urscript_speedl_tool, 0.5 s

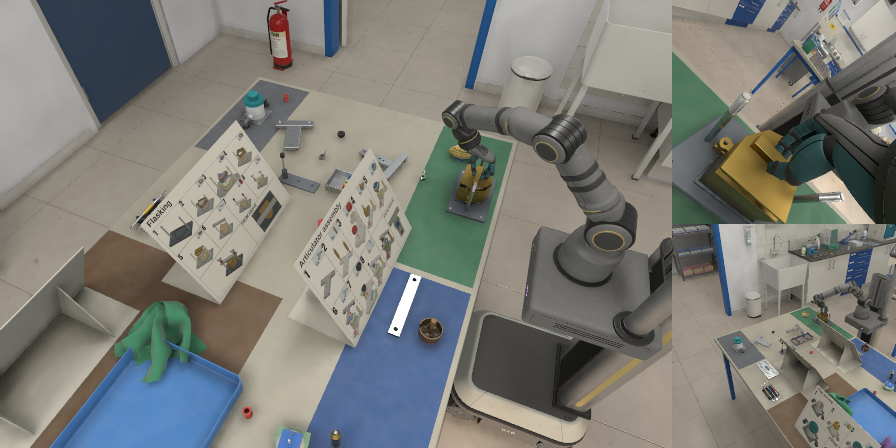R 431 932 969, 0 100 -3, 90 -1 -43, 11, tips 13 27 104, 18 50 105, 5 50 105. Base. Camera 1032, -1 77 64, 100 1 0

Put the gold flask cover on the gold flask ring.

speedl(in_tool([0.000, 0.000, 0.019, 0.00, 0.00, 0.00]), a=5)
rq_move(255)
set_thumb([0.000, 0.000, 0.000])
set_index([0.000, 0.000, 0.000])
set_middle([0.000, 0.003, 0.001])
set_base([0.000, 0.000, 0.000])
